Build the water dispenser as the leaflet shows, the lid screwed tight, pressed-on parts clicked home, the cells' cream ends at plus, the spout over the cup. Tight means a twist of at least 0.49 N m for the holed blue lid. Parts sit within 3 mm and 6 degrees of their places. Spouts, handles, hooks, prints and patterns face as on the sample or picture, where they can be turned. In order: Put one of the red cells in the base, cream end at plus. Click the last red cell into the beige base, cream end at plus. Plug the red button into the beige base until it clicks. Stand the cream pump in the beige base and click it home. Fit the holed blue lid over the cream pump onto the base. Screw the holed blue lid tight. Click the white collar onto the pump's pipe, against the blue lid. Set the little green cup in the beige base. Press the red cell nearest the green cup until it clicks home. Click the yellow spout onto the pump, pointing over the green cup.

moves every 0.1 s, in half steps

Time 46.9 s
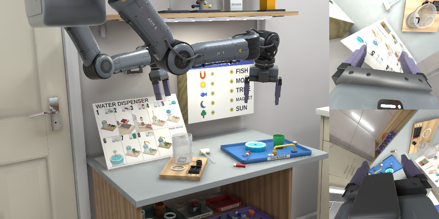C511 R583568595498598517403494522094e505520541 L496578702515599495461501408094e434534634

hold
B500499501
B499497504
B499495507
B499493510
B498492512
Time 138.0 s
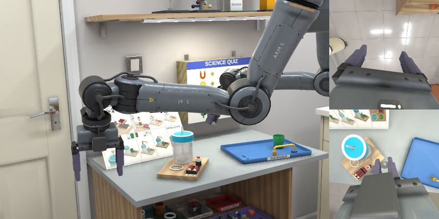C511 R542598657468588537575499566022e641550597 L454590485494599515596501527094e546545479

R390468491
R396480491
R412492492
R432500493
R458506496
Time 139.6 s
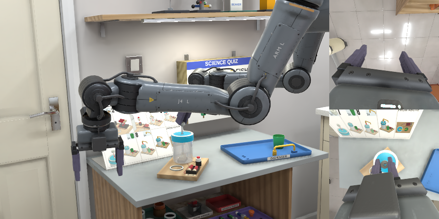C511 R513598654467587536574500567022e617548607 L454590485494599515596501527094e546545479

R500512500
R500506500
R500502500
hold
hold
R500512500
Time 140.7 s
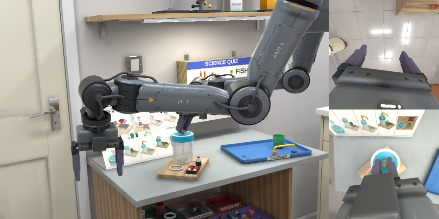C511 R513606654468587536575500567022e616548606 L454590485494599515596501527094e546545479

hold
R500502500
hold
hold
R500502500500500500514
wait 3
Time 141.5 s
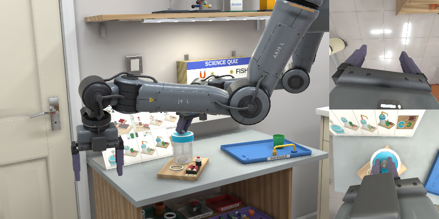C511 R513607654468587536575500567022e616548606 L454590485494599515596501527094e546545479

hold
hold
hold
hold
R500490500
R498480502
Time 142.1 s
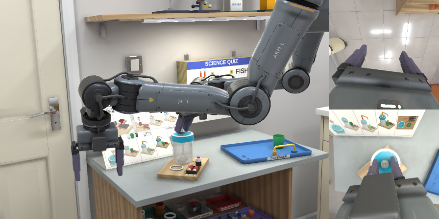C511 R513605654468587536575500567036e616548606 L454590485494599515596501527094e546545479

R498480504
R496482506
R496490504
hold
R500500500
R500500500500500500477
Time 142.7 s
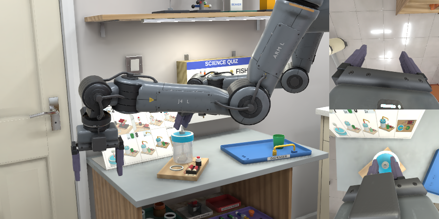C511 R512602655468587536575500567036e616548607 L454590485494599515596501527094e546545479

hold
hold
hold
hold
hold
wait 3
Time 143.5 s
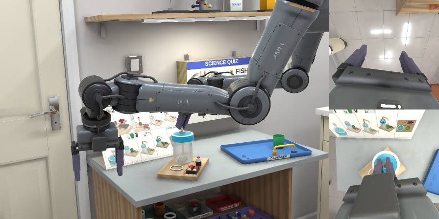C511 R512602655468587536575500567013e616548607 L454590485494599515596501527094e546545479

R500506500
R502514500
R504522496
R506526494
R510534490
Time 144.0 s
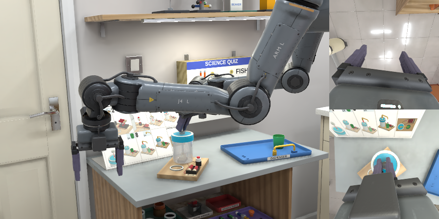C511 R512605655467587537575500566013e616548606 L454590485494599515596501527094e546544479

R515542489e510502500
R517544489
hold
hold
R515538489
R512528491
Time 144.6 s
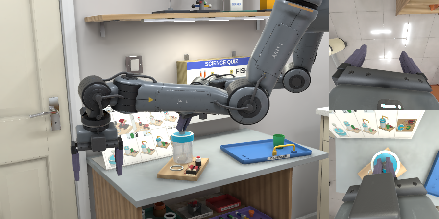C511 R512605655466586538575501566013e618548607 L453590486494599516596501527094e546545480

R512508493
R514486497
R526466507
R539454522500500500540
R567464531500500500540
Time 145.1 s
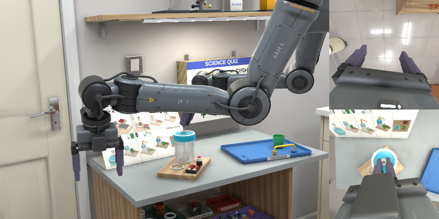C511 R518598657467587537575500567013e621549607 L454590485494599515596501527094e546545479

R593484534500500498540
R604500535500500500540
R610508537500500500540
R612512537500502500540
R612512539498504500527
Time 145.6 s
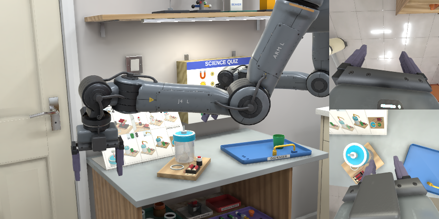C511 R547598667468587536575500566053e639551595 L454590485494599515596501527094e546545479

R614516539498508498500
R614518537498512498500
R616516539496518498500
R614518539494522498500
R614520539496522498500
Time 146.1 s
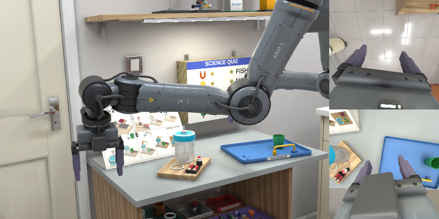C511 R579602678474589537583501556078e643551583 L454590485494599515596501527094e546545479

R614520537496524498500
R616522537496524496500
R614522539496524496500
R612526541498524498500
R606528539498524498500
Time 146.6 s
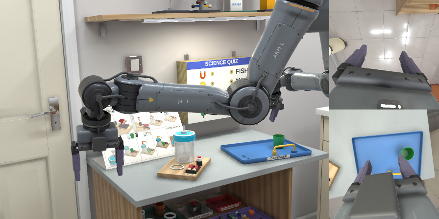C511 R611609689484591539594501535078e645551583 L454590485494599515596501527094e546545479

R595528532498520498500
R575526527500516498500
R551520518500512498500
R528514511500508500500
R512506507
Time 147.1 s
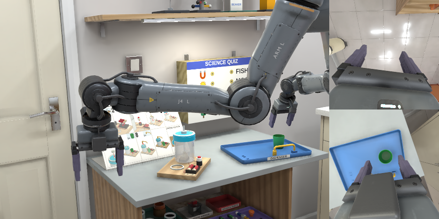C511 R629615695491591540598500522078e649550587 L454590485494599515596501527094e546545479

hold
hold
hold
hold
R500510500
R500522504500500498500
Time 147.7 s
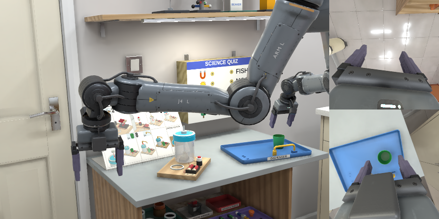C511 R630616696491591540598500522078e649550588 L454590485494599515596501527094e546545479

R498536508
R498548510
R498550510
R498548508
R498540508
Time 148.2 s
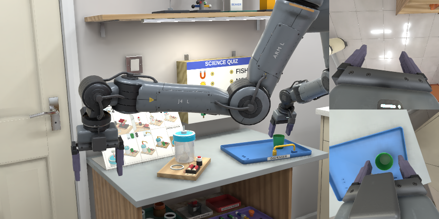C511 R629628698492591540598499522078e650549593 L454590485494599515596501527094e546545479

R498532506500500500474
R500520506
R500512502
hold
hold
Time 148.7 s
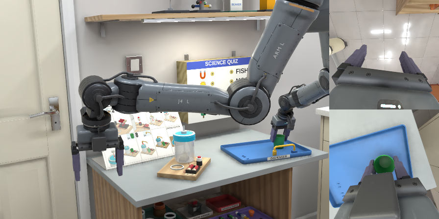C511 R629634699492591540598499522053e649549596 L454590485494599515596501527094e546545479

R500500500
hold
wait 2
R500492500
R498478496
R497460484
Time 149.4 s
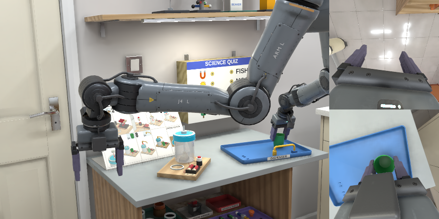C511 R629631699492591540598499522053e649549595 L454590485494599515596501527094e546545479

R495446470
R491438446
R486436423
R480446405e510494406
R475458395e515486401
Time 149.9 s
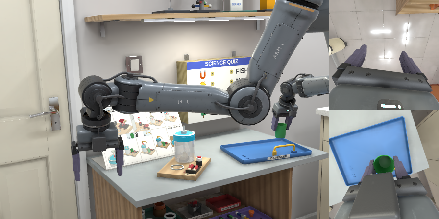C511 R625615682492591540598499521053e651549575 L454590485494599515596501527094e546545479

R469470390e519476401
R463476390e542464414
R455480392e585452446
R449486394e591450472
R437490401e568462493
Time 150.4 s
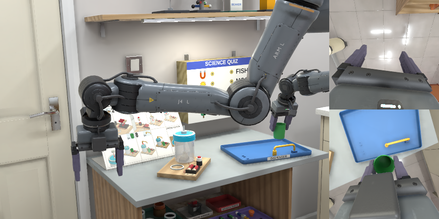C511 R615608652492591540598499521053e667539556 L454590485494599515596501527094e546545479

R422492406500498502500
R414496416498496500500e513504533
R409500426498496500500e480528549
R397502439500496500500e449544558
R392504453500494498500e421552552
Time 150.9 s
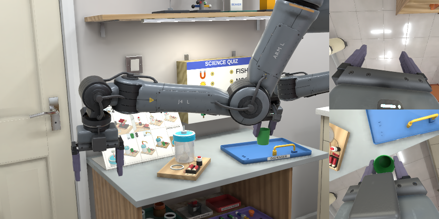C511 R590607629490591539597500525053e668541566 L454590485494599515596501527094e546545479

R385506469500494498500
R383508479500494500500
R380510488500494500500
R380512498500494500500
R380512506500494500500
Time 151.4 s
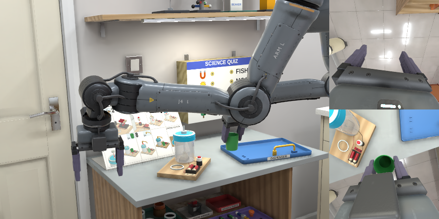C511 R557610624488591539595499531053e637552573 L454590485494599515596501527094e546545479

R381514511498494500500e397504525
R383516515498494500500e402498532
R385518521500494500500e403490524
R387524523500494502500e401482515
R391528525500494502500
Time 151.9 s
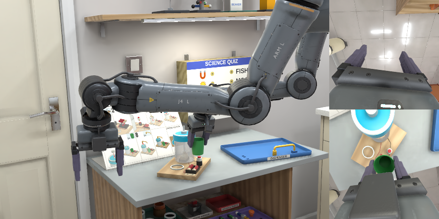C511 R524615629486591538593499536053e608550580 L454590485494599515596502527094e546545479

R407532522500494502500
R425534517500496502500
R453528512
R476518505500498500500
R492512502
